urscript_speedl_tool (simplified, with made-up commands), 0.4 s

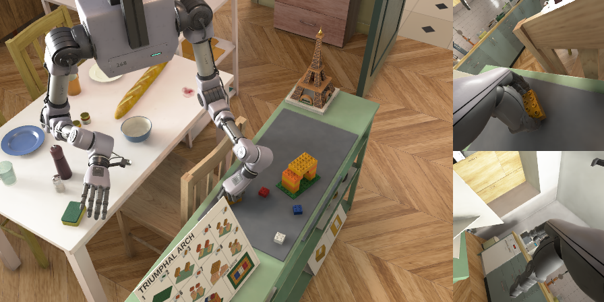R -426 1253 948, -18 71 -68, 33 -61 -72, 96, tips 15 -12 123, 26 105 124, 5 106 125, -16 106 122, -40 102 103. L -16 1536 1220, 0 100 0, 92 0 40, 57, tips 14 -12 124, 24 -84 125, 5 -85 125, -11 -40 62, -27 -38 56. Base. Camera 2356, -2 72 69, 100 3 0

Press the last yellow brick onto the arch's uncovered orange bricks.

right: speedl(in_tool([0.000, 0.000, 0.000, 0.00, 0.00, 0.00]), a=5)
right: rq_move(0)
right: set_thumb([0.000, 0.000, 0.000])
right: set_index([0.000, 0.000, 0.000])
right: set_middle([0.000, 0.000, 0.000])
right: set_ring([0.000, 0.000, 0.000])
right: set_little([0.000, 0.000, 0.000])
left: speedl(in_tool([-0.005, 0.032, -0.051, 0.00, 0.00, -0.26]), a=5)
left: rq_move(142)
left: set_thumb([0.000, 0.000, 0.000])
left: set_index([0.000, 0.000, 0.000])
left: set_middle([0.000, 0.000, 0.000])
left: set_ring([0.000, -0.003, -0.008])
left: set_little([0.000, -0.002, -0.006])
set_base([0.000, 0.000, 0.000])
